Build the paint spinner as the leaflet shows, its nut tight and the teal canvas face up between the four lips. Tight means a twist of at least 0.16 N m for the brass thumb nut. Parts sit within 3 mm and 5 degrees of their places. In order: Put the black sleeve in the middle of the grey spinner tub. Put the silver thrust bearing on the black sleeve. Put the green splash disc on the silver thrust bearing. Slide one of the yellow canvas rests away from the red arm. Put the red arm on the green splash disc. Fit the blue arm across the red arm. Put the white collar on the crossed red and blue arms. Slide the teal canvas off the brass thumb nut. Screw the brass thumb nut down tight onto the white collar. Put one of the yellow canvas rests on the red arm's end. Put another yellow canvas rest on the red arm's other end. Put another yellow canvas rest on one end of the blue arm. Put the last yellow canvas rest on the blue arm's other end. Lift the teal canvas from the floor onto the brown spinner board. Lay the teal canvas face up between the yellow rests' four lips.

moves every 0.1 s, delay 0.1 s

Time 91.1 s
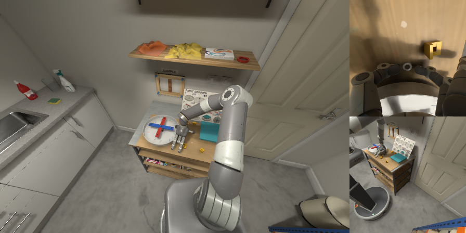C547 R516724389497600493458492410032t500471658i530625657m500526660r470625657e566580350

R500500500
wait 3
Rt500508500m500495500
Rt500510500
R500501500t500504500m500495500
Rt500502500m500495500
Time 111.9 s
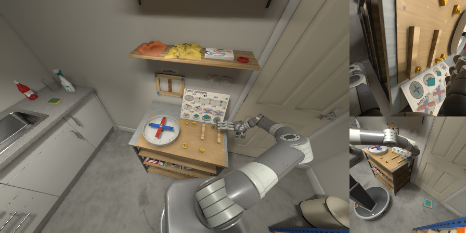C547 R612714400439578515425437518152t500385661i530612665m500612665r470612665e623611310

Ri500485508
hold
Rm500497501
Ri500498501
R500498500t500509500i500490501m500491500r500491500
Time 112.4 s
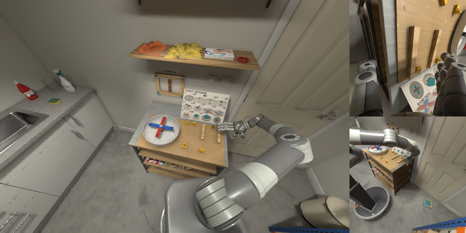C547 R612714400439578515425437518152t500407676i530591678m500591678r470591678e623611310

R500495500t500512500i500487500m500488500r500488500
R500492499t500511500i500488500m500489500r500489500
R500489499t500509499i500490499m500490499r500490499
R499487500t500507500i500489500m500490500r500489500e501493496
R499487500t500507500i500488500m500489500r500489500e501493495
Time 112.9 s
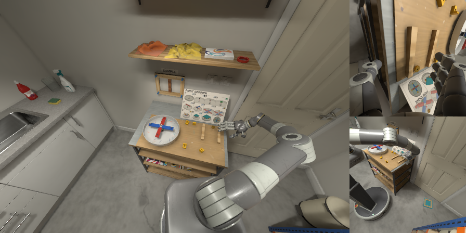C547 R613711400439578515425437518133t500420676i530576678m500576679r470577679e623608310

R499489501500499499500t500507500i500488500m500489500r500489500
R498494504499496498500t500507500i500488500m500489500r500489500
R495500506499494496500t500508499i500488500m500489500r500489500
R494502507499494495500t500508499i500488500m500489500r500489500
R494500506499493495500t500509499i500488500m500489500r500488500
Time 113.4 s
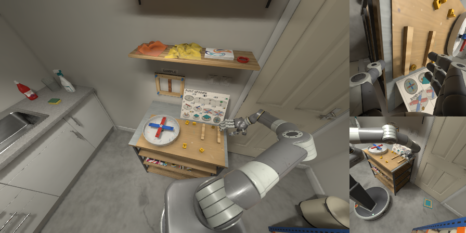C547 R612707401441580511421440515106t500430677i530557678m500559678r470559678e622605311

R495500505499493495500t500510500i500488500m500489500r500488500
R494500506499493495500t500511500i500488500m500488500r500488500
R494500507500493495500t500511500i500488500m500488500r500488500
R495500507500493495500t500510500i500488500m500488500r500488500
R494501506500493495500t500511500i500495500m500488500r500489500
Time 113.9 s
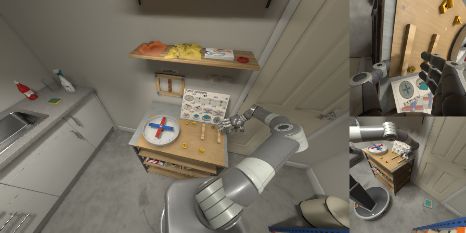C547 R608707404448585503415448505075t500444676i530540678m500542678r470542678e617603319

R494501506500493495500t500512500i500495500m500494500r500494500
R494501506500494495500t500512500i500497500m500495500r500496500
R495500506500494495500t500512500r500498500
R494500506500493495500t500503500i500499500
R494500506501493495500t500503499i500497499m500497499r500497499
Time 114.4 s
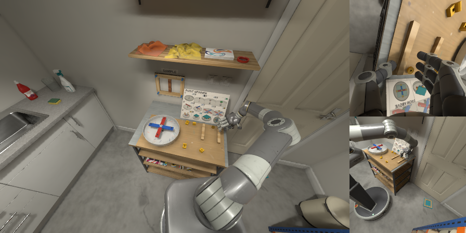C547 R606708408456590497411456493048t500459676i530531678m500531678r470532678e613601325

R494500506501493495500t500504500i500499500m500500499r500499500
R494500506501493495500t500505500
R494501506501493495500t500505500m500501500
R494501505501493495500t500502500i500499500m500499501r500499500
R494501506501493495500t500505499i500497499m500497500r500497499
